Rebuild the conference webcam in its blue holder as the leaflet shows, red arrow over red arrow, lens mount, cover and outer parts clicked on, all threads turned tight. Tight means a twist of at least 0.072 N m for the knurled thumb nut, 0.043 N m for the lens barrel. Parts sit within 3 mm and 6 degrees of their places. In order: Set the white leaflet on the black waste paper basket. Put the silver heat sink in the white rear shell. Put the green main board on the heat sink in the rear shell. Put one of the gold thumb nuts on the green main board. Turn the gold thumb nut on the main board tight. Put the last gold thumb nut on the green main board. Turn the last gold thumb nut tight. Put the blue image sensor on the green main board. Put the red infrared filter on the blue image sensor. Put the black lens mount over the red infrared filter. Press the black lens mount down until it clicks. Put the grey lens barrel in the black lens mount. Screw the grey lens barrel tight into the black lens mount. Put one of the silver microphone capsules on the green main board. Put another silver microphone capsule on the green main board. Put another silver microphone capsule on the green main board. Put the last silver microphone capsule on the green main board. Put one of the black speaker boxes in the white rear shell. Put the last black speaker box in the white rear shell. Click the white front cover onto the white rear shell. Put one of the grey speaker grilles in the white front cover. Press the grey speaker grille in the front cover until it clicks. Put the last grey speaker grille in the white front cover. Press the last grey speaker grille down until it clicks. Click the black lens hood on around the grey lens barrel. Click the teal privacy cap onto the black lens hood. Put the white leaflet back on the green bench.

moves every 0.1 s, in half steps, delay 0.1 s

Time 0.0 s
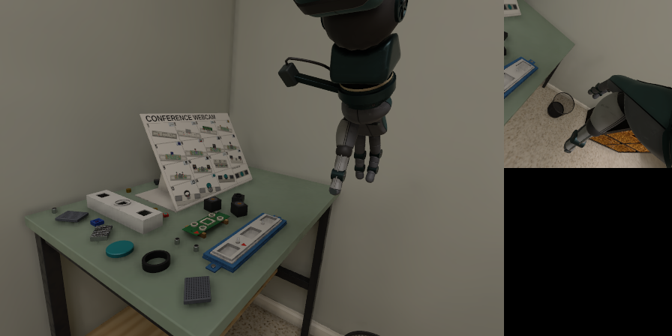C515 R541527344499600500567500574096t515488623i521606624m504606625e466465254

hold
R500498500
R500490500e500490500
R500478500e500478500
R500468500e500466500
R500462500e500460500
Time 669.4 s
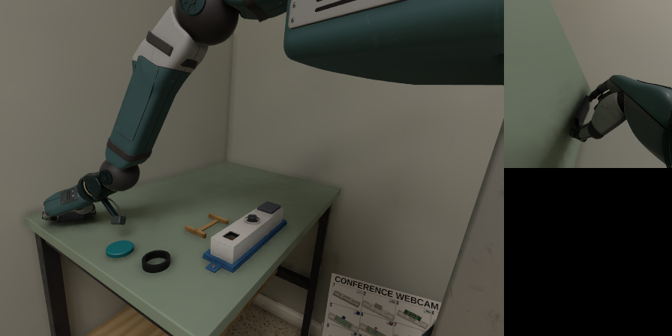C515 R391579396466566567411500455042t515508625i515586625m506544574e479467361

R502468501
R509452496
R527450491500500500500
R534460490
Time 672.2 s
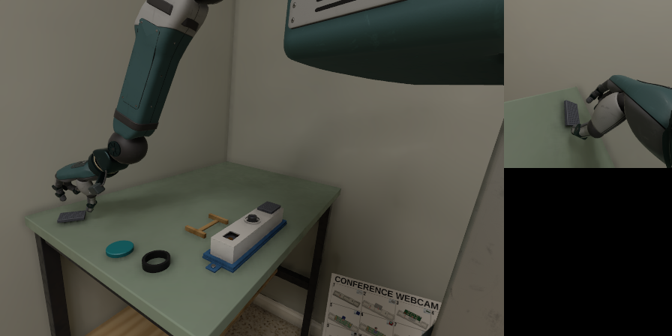C515 R396569395475594525405471515036t515512625i515582625m506544574e477451366

R497504505473522509500
R497504505471524509500
R497504505471524509500
R496504507473522509500
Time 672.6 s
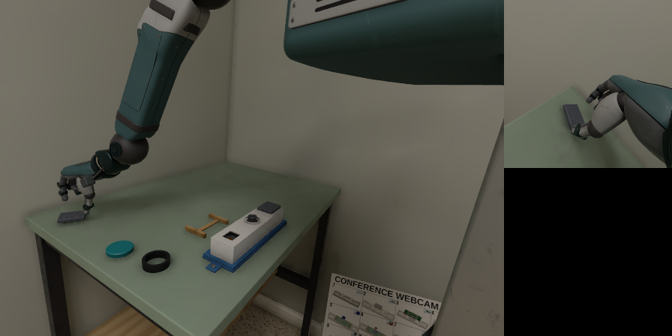C515 R395570395472595511411470535036t515512625i515582625m506544574e478453367

R498504508473522509500
R498504506473524509500
R498504506473524509500
R498506506473524509500
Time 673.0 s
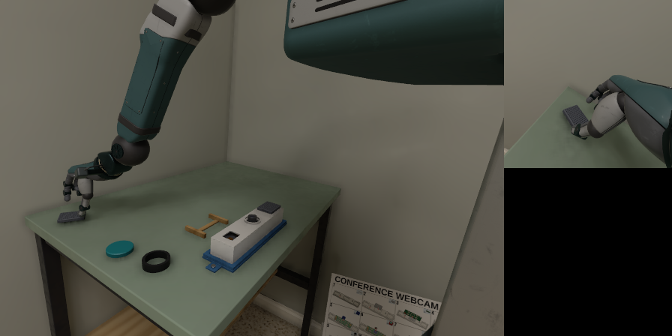C515 R394571396466594496421474555036t515512625i515582625m506544574e479455368

R498506506473524509500
R498506506473522507500
R497504505473522507500
R497506503473524509500
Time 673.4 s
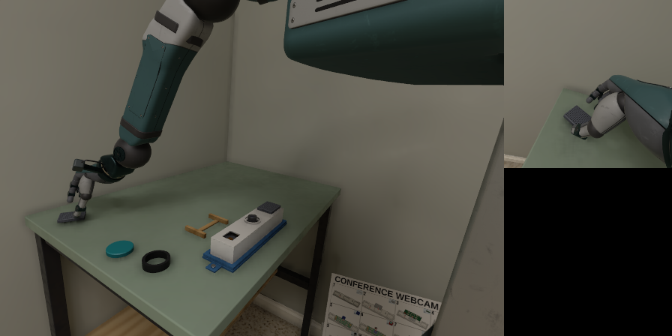C515 R393572397457589482435484575036t515512625i515582625m506544574e479458369

R499506504473524509500
R498506506475522508500
R498504506480518507500
R501506502486514507500
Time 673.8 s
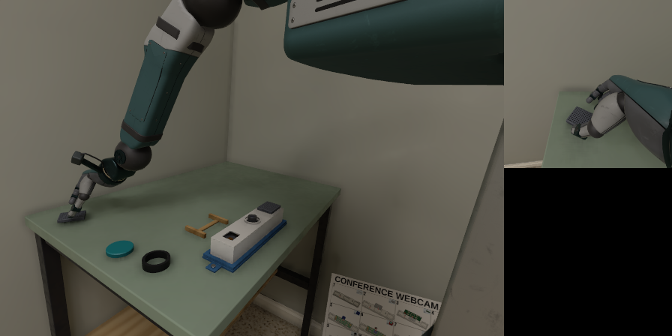C515 R392573397448581473450496586036t515512625i515582625m506544574e480460369

R501508502491508504500
R499506502
hold
R500500500
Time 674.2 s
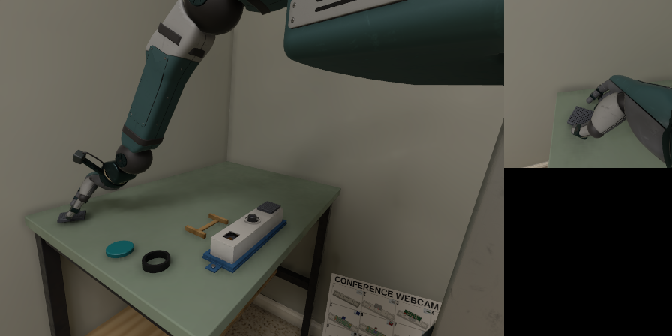C515 R392574397445578472454500589036t515512625i515582625m506544574e480462369

hold
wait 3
R502510501499502502500
R502522501
R502522501499502502500
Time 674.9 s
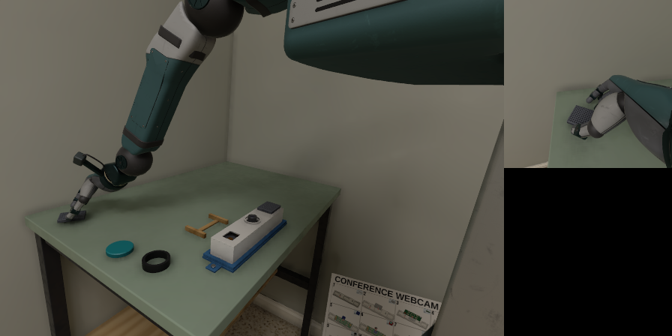C515 R392576397444578472455500589036t515512625i515582625m506544574e481463369

R500516500499502502500
hold
hold
Rt499506500i500494500
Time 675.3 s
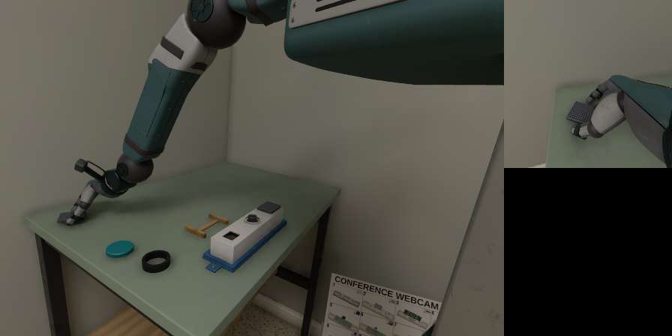C515 R392579397443577472455500589036t516512625i515582625m506544574e482467369

Rt499502500i500498500
Rt500506499i501494499m500500498
R502502501500500500500t500510499i501491499m500500497
Rt500511499i501490499m500500497
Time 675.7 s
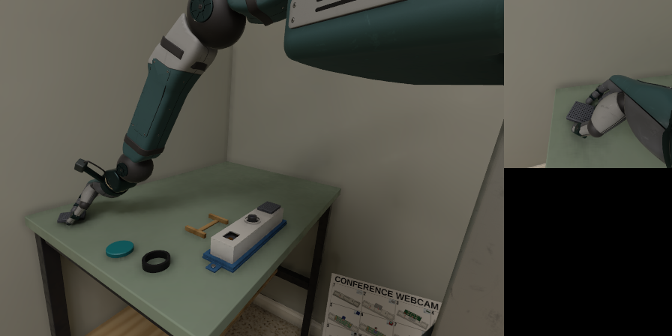C515 R392579397443577472455500589029t516516624i516577625m506544573e482467368

R500500500t500510499i501491499m500500497
Rt499510499i500491499m500500497
R498500501504496493500m500500497
R498498501508490486500t500511498i501490498m500500497
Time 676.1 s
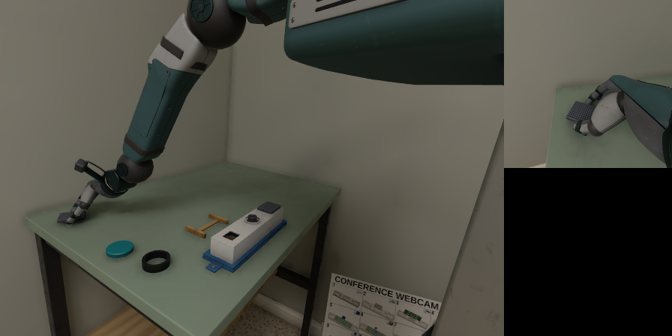C515 R392579397445579471454500589025t516519624i515573625m506544569e482467368

R498498499511484482500m500500497
R496498499513482481500t500508499i501494499m500500497
R496498499514480479500t499506499m500500497
R496498499514478479500t499507499i500493499m500501498
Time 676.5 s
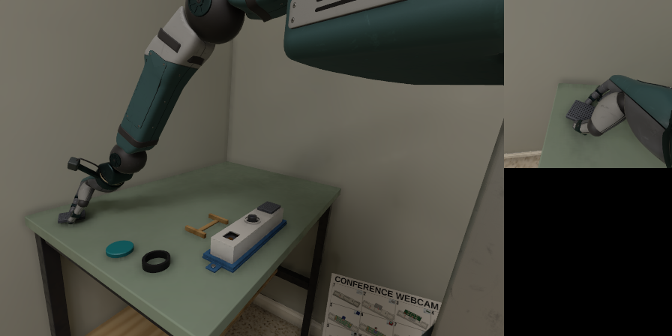C515 R391579397461588473443500582024t517520624i516574625m506544565e481465368

R496498499513478481500t499508499i501492499m500501498
R496498499515478483500t499509499i501491499
R496498499515476483500t499510498i501490498
R496500499514476485500m500500499
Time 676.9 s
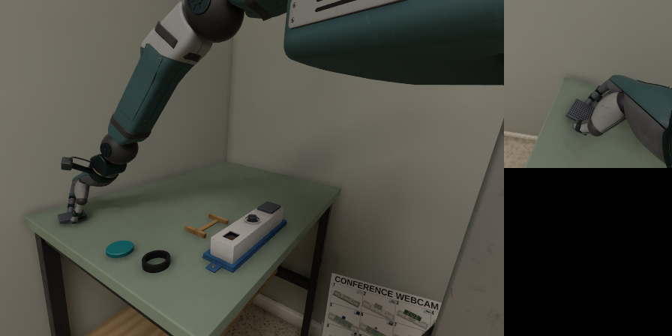C515 R391578397475594477432500573025t516520624i516574625m506545563e481465368

R496500499516476486500
R497500497516476488500
R499500498516476488500
R499500498515474490500
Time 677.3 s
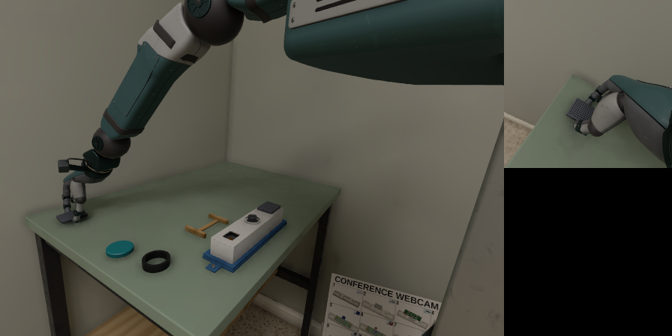C515 R391578397489598485419500559024t516520624i516574625m506545563e481466367

R499500498517474490500
R499500498517474492500
R499502498514478493500
R499502498510484494500
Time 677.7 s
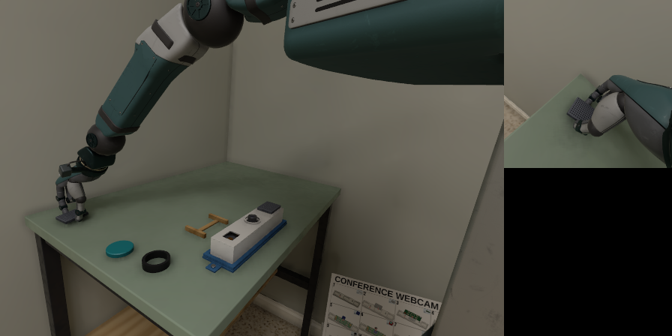C515 R391578397498600497409500541024t516520624i515574625m506545563e481468366

hold
R500502500502496499500
hold
R502502501500500500500
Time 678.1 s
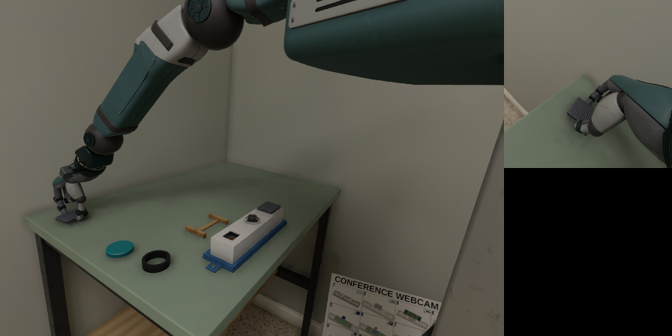C515 R391578397500600499407500537024t516520624i515574625m506545563e481468366

hold
hold
R500500500t500507499i501492499
Rt500502500i500497500
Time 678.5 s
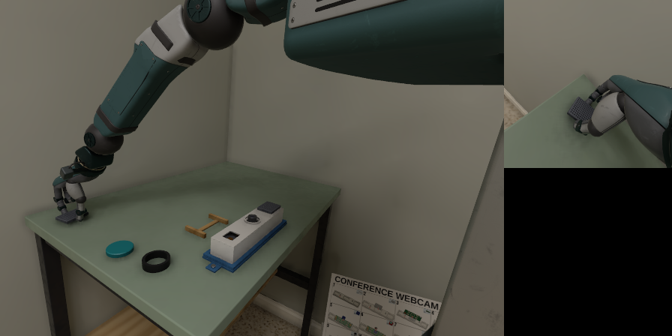C515 R391578397500600499407500537024t516520624i515574625m506545563e481468366

Rt500499500i500501500
Rt500497500i500503500
Rt500496500i500504500
Rt500497500
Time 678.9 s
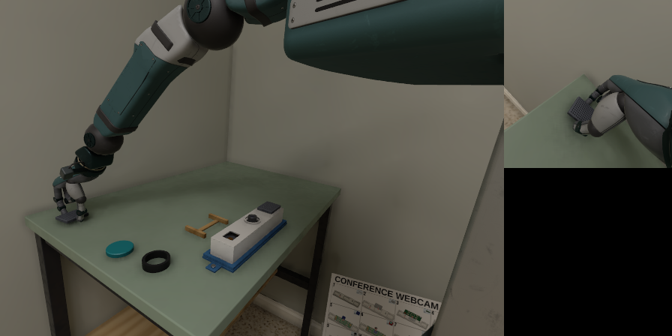C515 R391579397500600499407500537028t516518624i515577625m506545563e481468366

Rt500497500i500501500m500499503
Ri500501500m500499506
Rm500500507
Rm500500506
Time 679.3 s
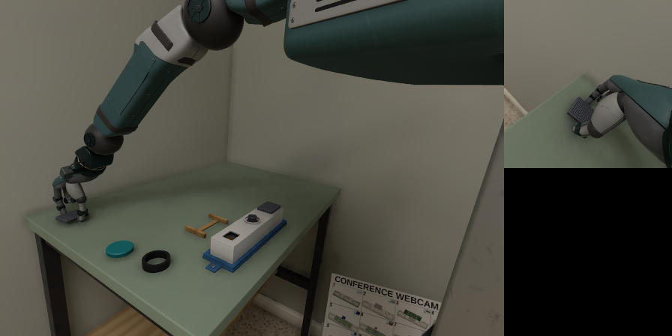C515 R391578397500600499407500537032t516515624i515579625m506544568e481468366

Rm500500506
hold
hold
R499500502
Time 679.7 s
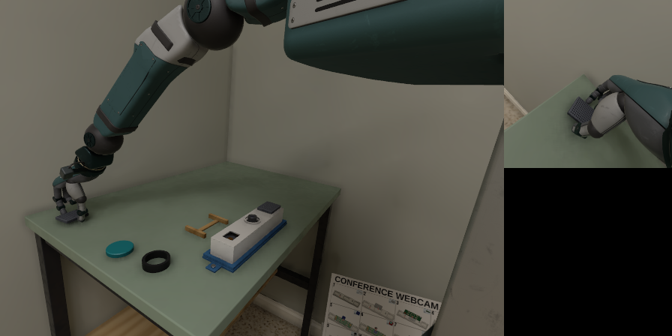C515 R391578397500600499407500537032t516514624i515579625m506544574e481468366

Rt500505500i500495500
hold
hold
Rt500504500i500496500
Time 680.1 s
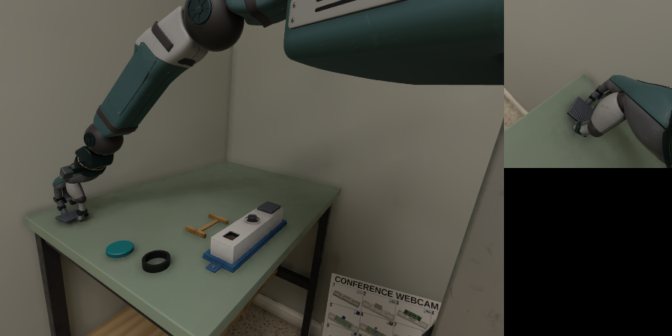C515 R391578397500600499407500537026t516518624i515575625m506544574e481469366

Rt500502500i500498500
Rt500507499i501493499m500500498
Rt500512498i501488498m500500497
Rm500500497
Rt500513498i501487498m500500497
Rt501514498m500500497
Rm500500497
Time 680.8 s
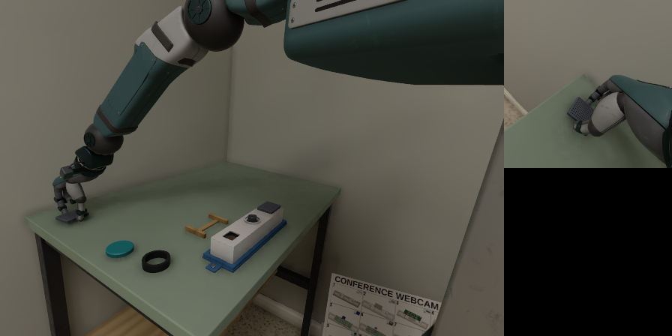C515 R391578397500600499407500537024t515520624i515573625m506544569e481468366

Rm500500497
hold
R502498501m500500497
R513488499
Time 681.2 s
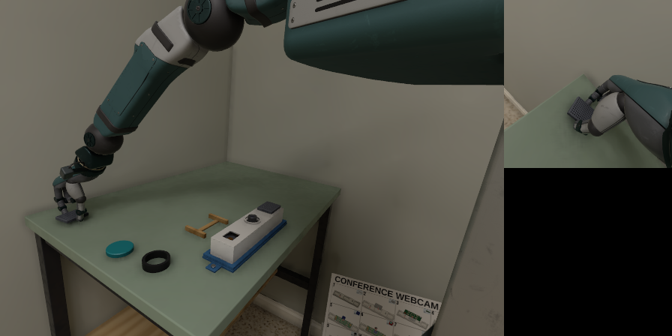C515 R391578397500600499407500537024t515520624i515574625m507544567e481468366

R528476495500502500500m500500497
R556474486
R580478478
R598480474500502500500m500501499
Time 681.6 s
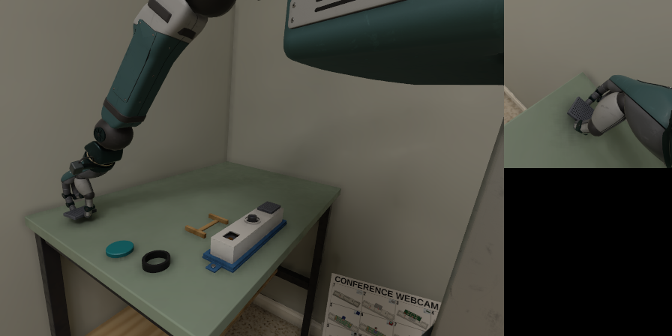C515 R399574395499600499408500538024t515520624i515574625m507544564e478455368

R604482474
R607482472499502498500
R607482472499504498500
R605482472
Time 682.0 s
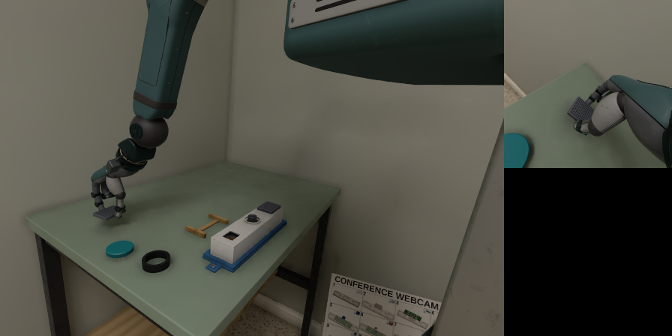C515 R424569388499600500409499540024t515520624i515574625m507545563e479433370

R605484472499504498500
R605484472
R606484474501504498500
R606482474501504498500
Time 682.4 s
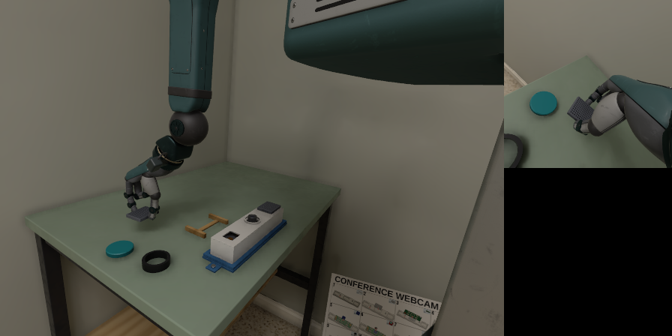C515 R447565382499600500410499543024t515520624i515574625m507545563e481425371

R607484472499504498500
R605484472498506499500
R604484474500506500500
R606484474501506498500
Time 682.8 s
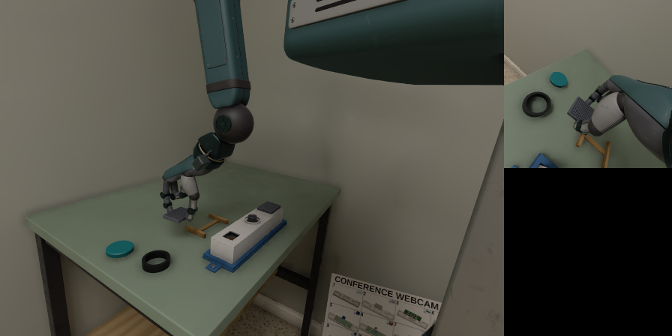C515 R467562377499600499411500546024t515520624i515574625m507545563e482422373

R604484474499508498500
R593486477498508499500
R577490481500508500500
R553498487
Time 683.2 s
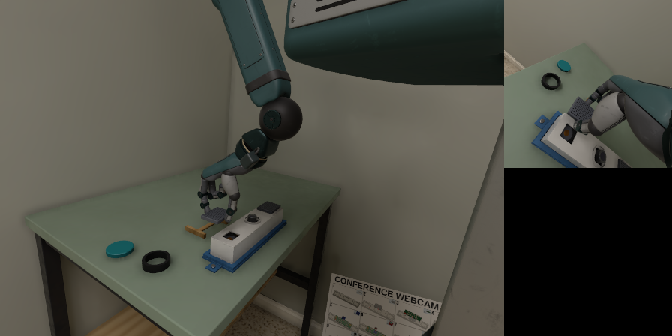C515 R490558371499600499414500551024t515520624i515574625m507545563e484425378

R531502492
R515504498500502500500
hold
hold
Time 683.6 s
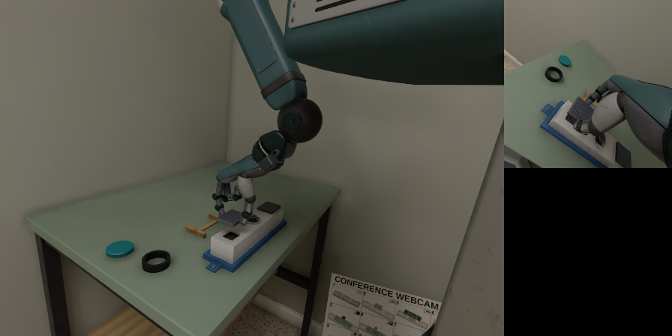C515 R494558370499600499415500553024t515520624i515574625m507545563e485428380

R500500500
hold
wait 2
R501514498
R501530498
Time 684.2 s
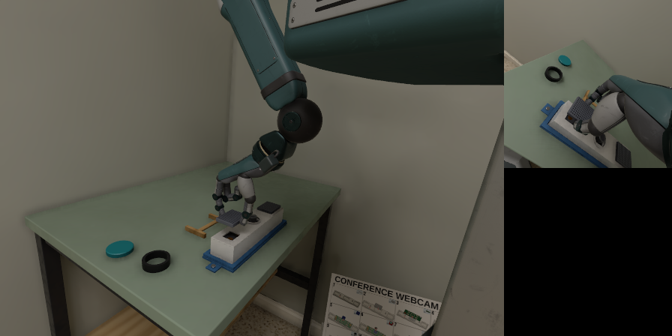C515 R494558370499600499415500553024t515520624i515574625m507545563e485428380

R502534499501498498500
R501530498
R501522498
R500514500
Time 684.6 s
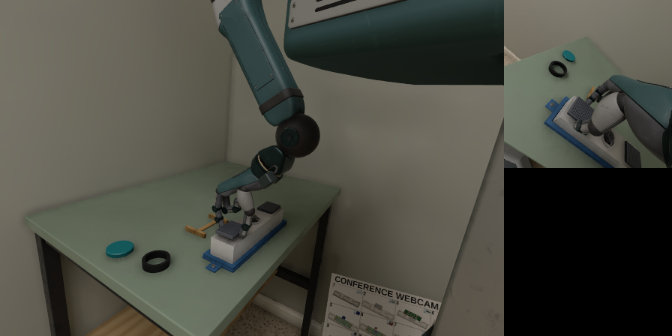C515 R494565369500600499414500552024t515520624i515574625m507545563e484435380

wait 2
Rt501510498i501490498
Rt500503500i500497500
Rt500499500i500501500
Rt500497500i500504500
Rt500496500i500506500
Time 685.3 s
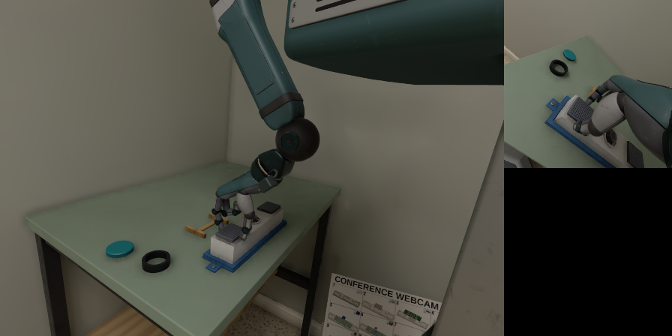C515 R494566369500600500414500552027t515518625i515575625m507545563e484436380

Rt500496500
Ri500502500m500499503
Rm500499506
Rm500500507
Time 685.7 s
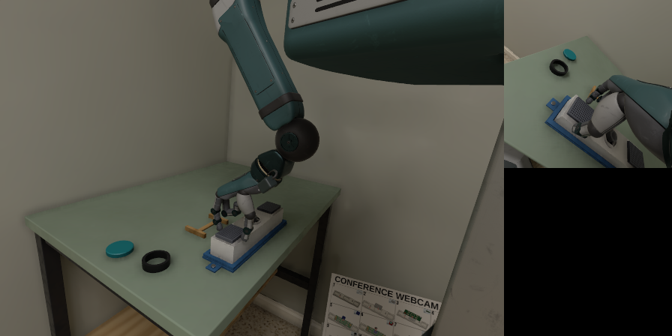C515 R494567369500600499414500552033t515514625i515579625m507544564e484437380

Rm500500506
Rm500500506
hold
hold
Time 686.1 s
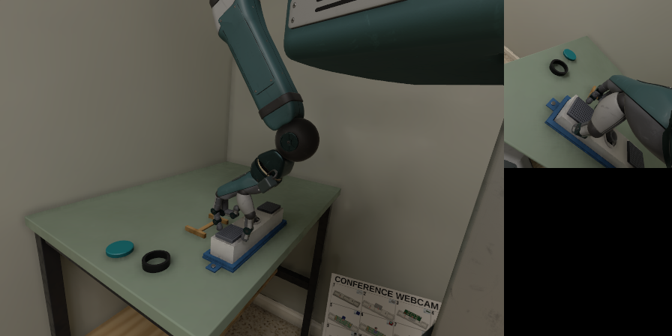C515 R494567369500600499414500552033t515514625i515579625m507544573e484436380

R500492500
R500484500
R500484500
R500488500
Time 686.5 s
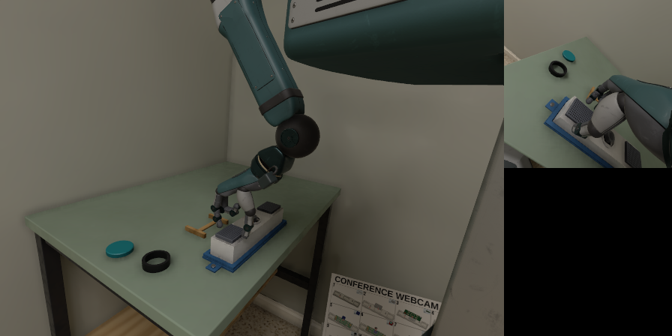C515 R494564369500600500414500552033t515514625i515579625m507544574e484435380

R500494500
hold
hold
Rt500512500i500488500
hold
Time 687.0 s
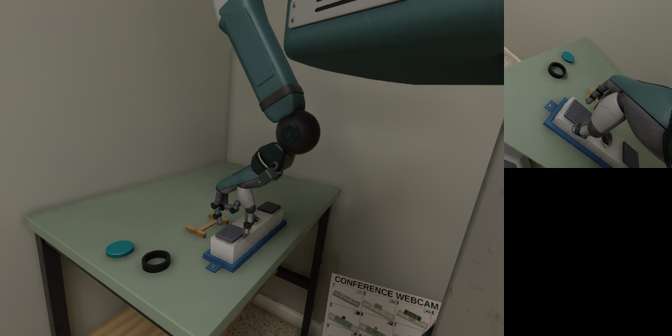C515 R494563369500600499414500552033t515514625i515579625m507544574e484433380

Rt500512500i500488500
Rt500503499i500496499
Rt501507498i501492498m500500498
Rt500501500i500498500m499500500
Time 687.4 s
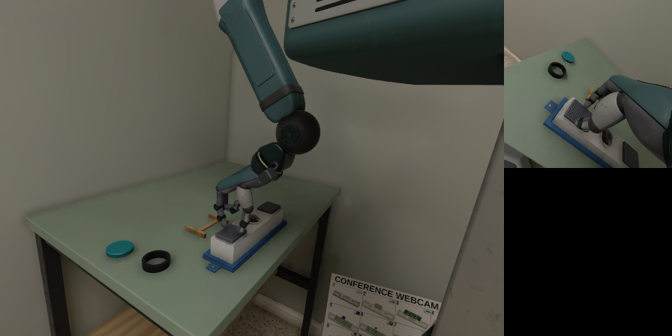C515 R494563369500600499414500552014t515526625i515566625m507544574e484433380

Rt500505499i501495499m500500499
Rt500508498i501492498m500500497
Rt500501500i500500501m500500501
Rt500503500i500498500m500499500
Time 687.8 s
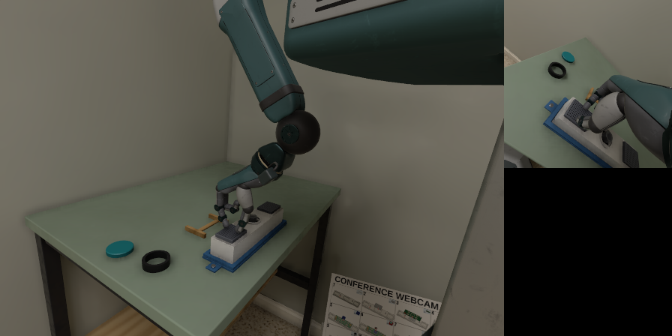C515 R494563369500600499414500552003t515533623i516559623m506544571e484433380

Rt500495502i499507502m500500502
Rt500496501m500500502
hold
hold
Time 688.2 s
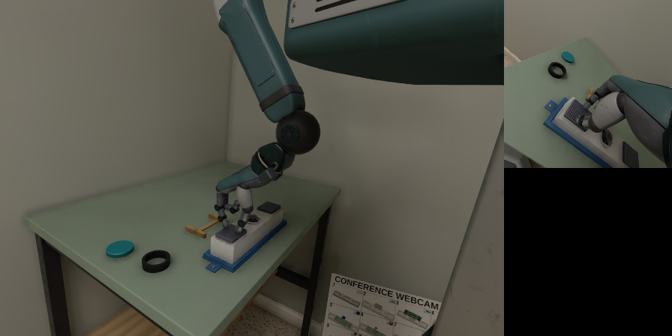C515 R494563369500600499414500552010t515529624i515565626m506543574e484433380

R502508501
R502518501
R502520501
R504524499
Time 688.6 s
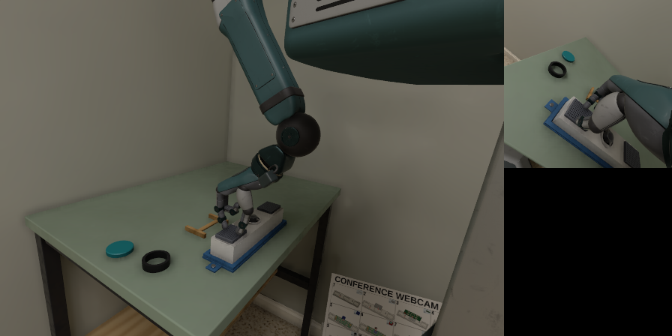C515 R494564369499600500414500552011t515528624i515565625m506543575e484435380

hold
hold
hold
R502514501t500500501
R499506502
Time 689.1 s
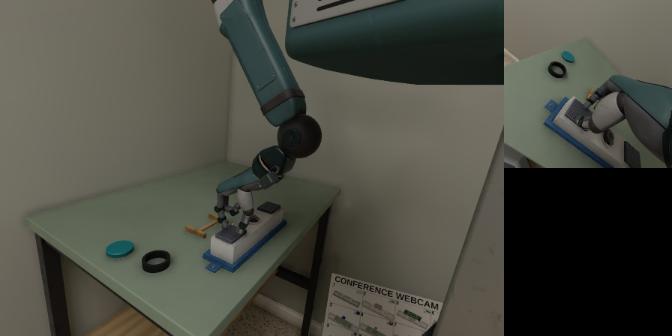C515 R494564369499600500415499552011t515529624i515565625m506543575e484435380

R499498502
R500494500
R500494500
hold
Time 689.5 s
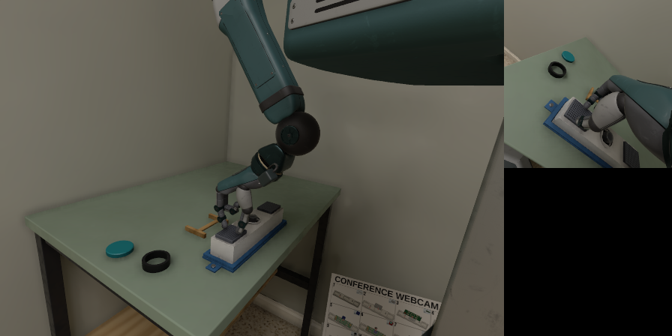C515 R494564369500600500414500552011t515528625i515565626m506543575e484434380

hold
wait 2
R488494497499498502500
R473490491499494502500
R448494484498490501500
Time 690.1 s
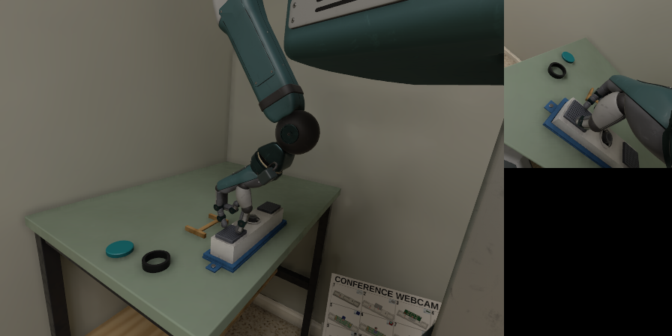C515 R493563369500600499414500551011t515528625i515565626m506543575e484432379

R426502476496486501500t500495500i500504500
R411506470496484501500t500483500i500516500
R403506468496484501500t500479500i500521500
R405504469495486503500t500484499
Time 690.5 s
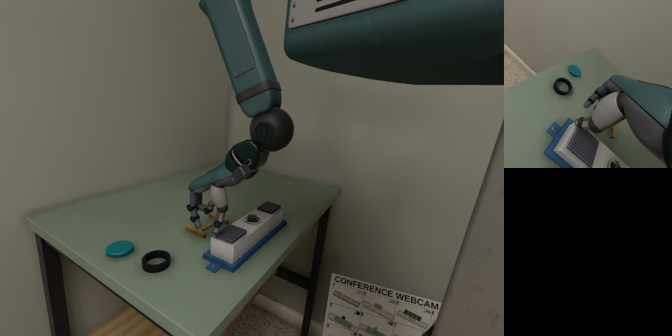C515 R478563365499600497410500543019t515523625i515571626m506543575e479427369

R415508469495490503500
R436526477498492501500
R457542484498494501500
R478542490
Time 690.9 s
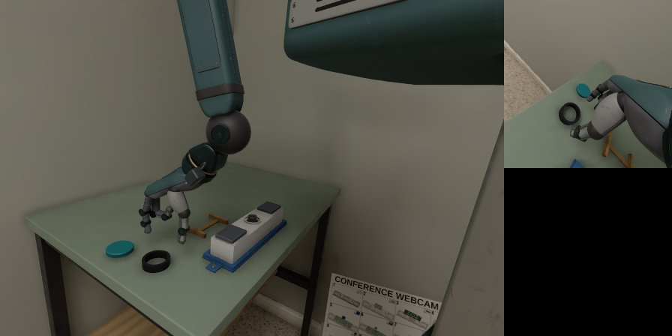C515 R459567359499600494406501535043t515507624i515587626m506543575e475429359

R493532496
R500518500
R502506501
hold
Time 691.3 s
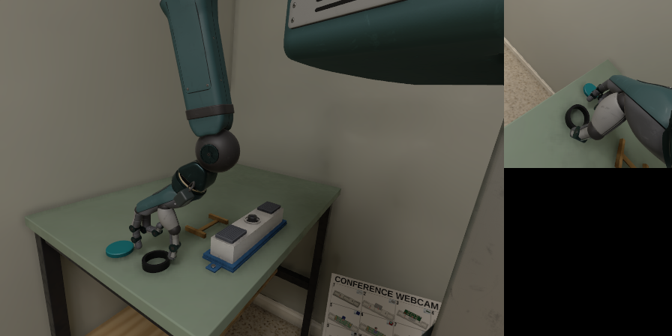C515 R457573358498600494406500534043t515507624i515587626m506543575e475433358

hold
hold
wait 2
R502512501
R501524502
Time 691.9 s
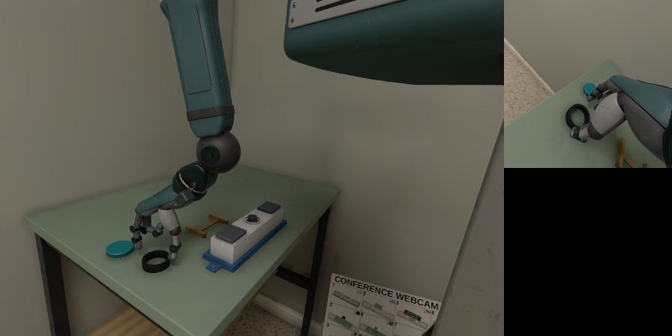C515 R458573358498600494406500534043t515507624i515587626m506543575e475435358

R501522502
R499516502
R502508501500500500500
hold
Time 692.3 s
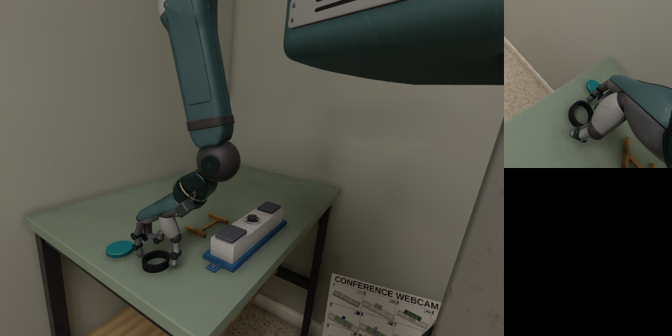C515 R458578358498600494406500534043t515507624i515587626m506543575e474438359

Rt500506501i500495500
Ri500489500
Rt500505500
Ri500496500
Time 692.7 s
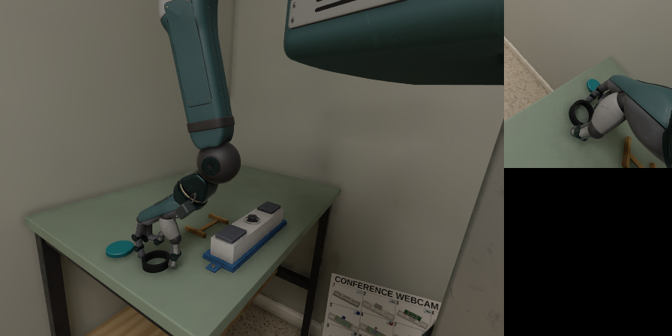C515 R458578358498600494406500534037t515511625i515582626m506543575e474438359

Rt500502500i500498500
Ri500495499m500500499
Rt501507499i501490498m500500497
Rt501512499i501486498
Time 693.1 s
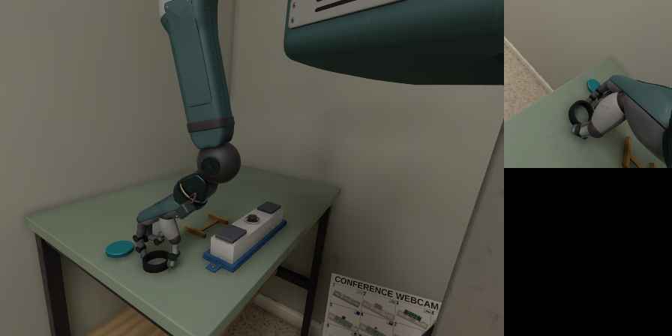C515 R458578358498600494406500534032t515512625i515576625m506543574e474438359

Ri501488498m500500497
Rt500514498i501487498m500500497
Ri501487498m500500497
Rm500500497
